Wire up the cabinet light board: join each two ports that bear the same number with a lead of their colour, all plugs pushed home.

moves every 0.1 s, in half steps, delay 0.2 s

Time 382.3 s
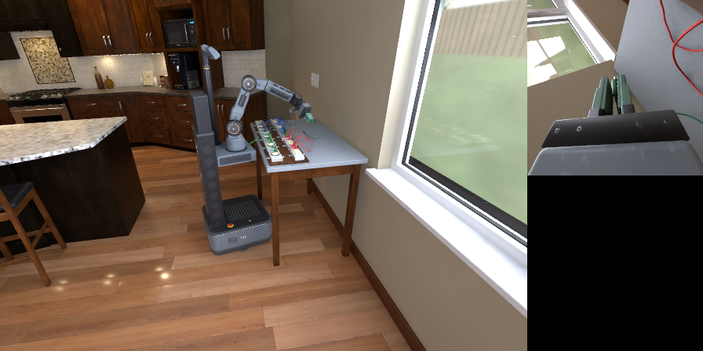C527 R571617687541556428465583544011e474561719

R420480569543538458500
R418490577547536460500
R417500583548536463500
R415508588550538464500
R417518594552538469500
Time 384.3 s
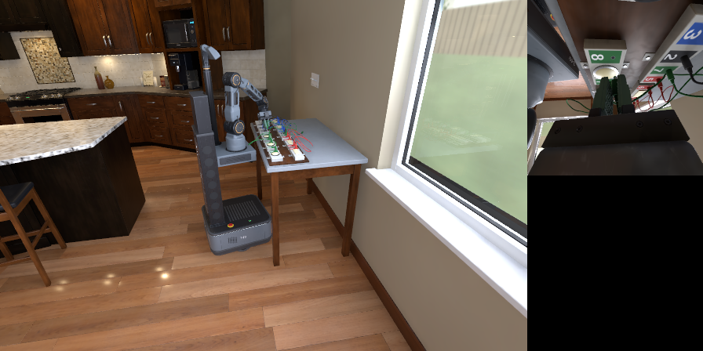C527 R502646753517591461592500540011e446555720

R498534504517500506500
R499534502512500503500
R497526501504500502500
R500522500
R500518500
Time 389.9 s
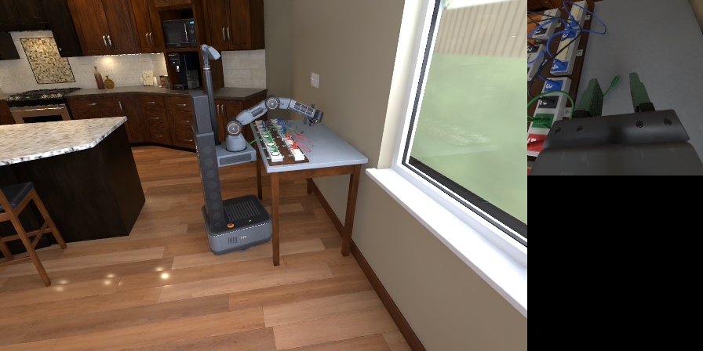C527 R580643766478542588597501523039e511593720

R486542526496530500500
R486544526492528498500
R484544526490524498500
R486540520492518498500
R489532515494512499500
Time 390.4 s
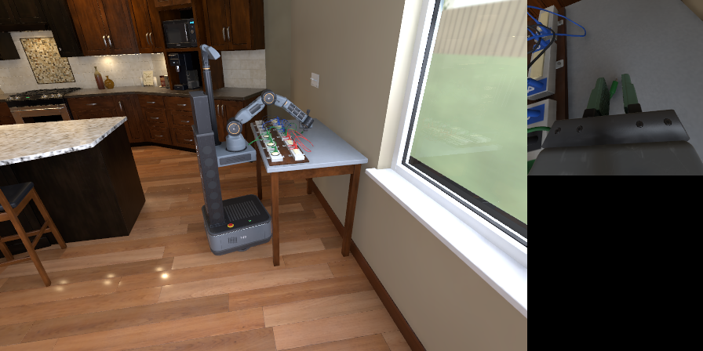C527 R576655774503543590600501496022e505585723

R491528509
R491524509
R495518506
R498510504
hold
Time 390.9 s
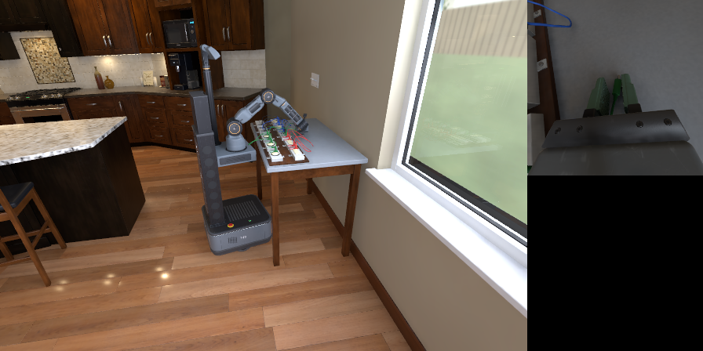C527 R573664778512547587599500486022e504584726

hold
R500502500500500500478
hold
hold
hold
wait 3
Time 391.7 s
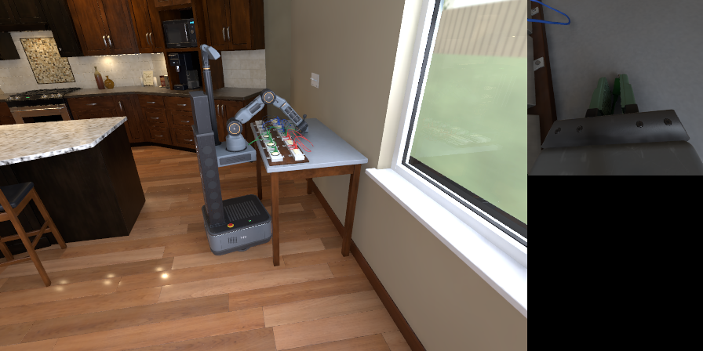C527 R573665779512547587599499486014e505585726

hold
R499496502
R499486502
R499470497
R495454491497498501500
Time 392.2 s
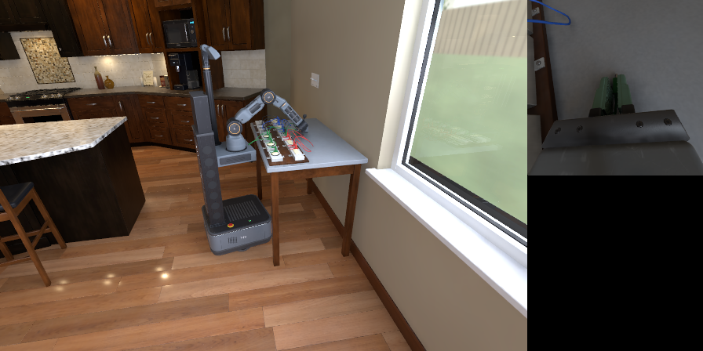C527 R572664779512547587599500486011e505584726

R486438478493496506500
R477422463488496508500
R466418445480498510500
R456420429474500514500
R451426416468504516500
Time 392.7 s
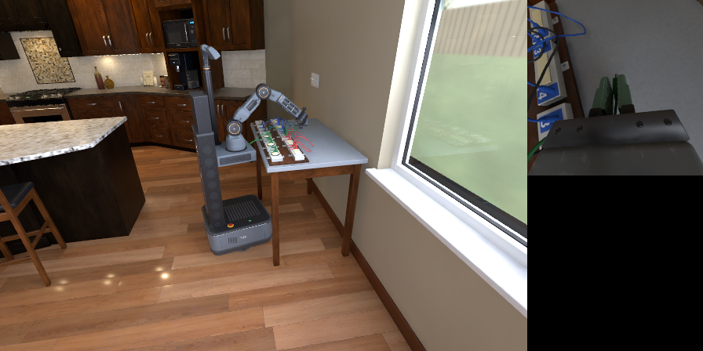C527 R568648772508554584599503488011e497576724

R445436409465508519500
R442446402462514520500
R440454397458518518500
R440462393458522520500
R437472389457528522500
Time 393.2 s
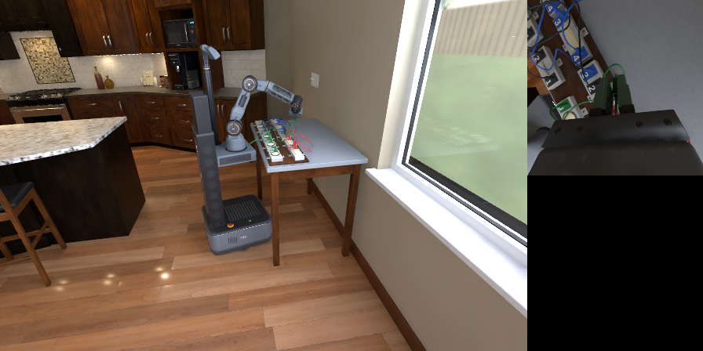C527 R554630748504578562596514476011e476561718

R435482388455532521500
R432490385452534522500
R432502385452538526500
R432512385453540529500
R432526389452540533500
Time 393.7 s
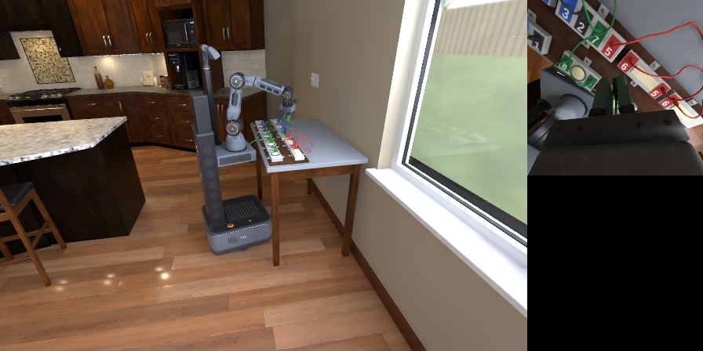C527 R536625717500597525581515444011e457556716

R433538396451538535500
R441550409454532538500
R451558425459524536500
R465562446469516530500
R477556469479510521500
